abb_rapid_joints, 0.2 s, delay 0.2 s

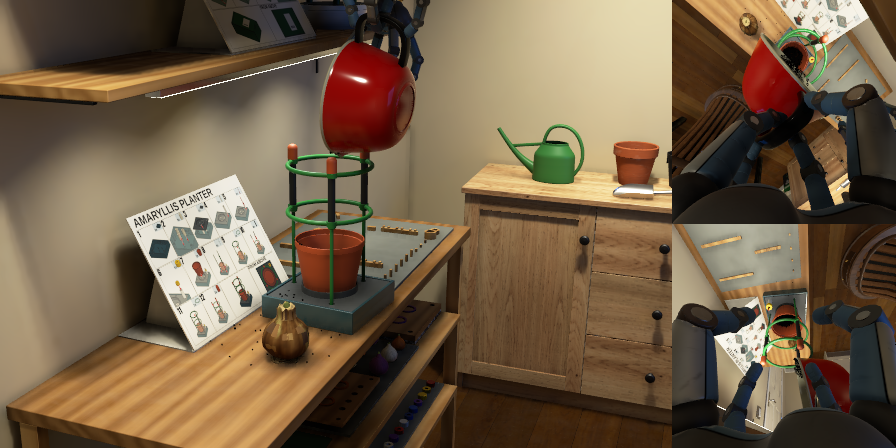R joints 42 75 -86 62 88 -79 -107, 853 -330 497, 4 25 -97, -57 80 18, 109, tips 0 -65 179, 64 0 179, 0 64 179, -64 0 179. L joints 13 84 -82 81 77 -92 -118, 767 -71 641, 12 -2 -99, 99 -8 12, 96, tips 0 50 177, 6 0 177, -1 -66 178, -6 0 177. Torso joints 766. Base. Camera 159 1659 775, 36 -89 -29, -93 -37 0
T_ROB_R: MoveAbsJ [42.2,75.4,-86.4,62.2,88.4,-78.7,-106.5], vmax, fine, tool0;
T_ROB_R: g_MoveTo 109.2;
T_ROB_R: Set_thumb [0.0,-64.6,179.0];
T_ROB_R: Set_index [64.4,0.0,178.6];
T_ROB_R: Set_middle [-0.4,64.2,178.9];
T_ROB_R: Set_ring [-64.1,0.0,178.8];
T_ROB_L: MoveAbsJ [12.9,84.3,-82.4,80.7,77.0,-92.4,-117.9], vmax, fine, tool0;
T_ROB_L: g_MoveTo 96.4;
T_ROB_L: Set_thumb [0.0,49.8,177.5];
T_ROB_L: Set_index [5.6,0.3,176.6];
T_ROB_L: Set_middle [-1.1,-66.3,177.5];
T_ROB_L: Set_ring [-6.2,0.5,176.6];
Set_torso [766.3];
Set_base [0.0,0.0,0.0];

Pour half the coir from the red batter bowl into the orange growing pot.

T_ROB_R: MoveAbsJ [42.3,75.4,-86.4,62.2,88.4,-78.6,-106.5], vmax, fine, tool0;
T_ROB_R: g_MoveTo 109.4;
T_ROB_R: Set_thumb [0.0,-64.1,179.0];
T_ROB_R: Set_index [64.0,0.0,178.6];
T_ROB_R: Set_middle [-0.4,63.8,178.9];
T_ROB_R: Set_ring [-63.7,0.0,178.8];
T_ROB_L: MoveAbsJ [16.2,83.4,-83.9,91.1,71.8,-91.1,-111.1], vmax, fine, tool0;
T_ROB_L: g_MoveTo 81.4;
T_ROB_L: Set_thumb [0.0,13.6,161.4];
T_ROB_L: Set_index [-43.4,0.0,124.6];
T_ROB_L: Set_middle [-0.3,-2.3,147.5];
T_ROB_L: Set_ring [42.7,0.0,125.4];
Set_base [-0.1,0.1,0.0];
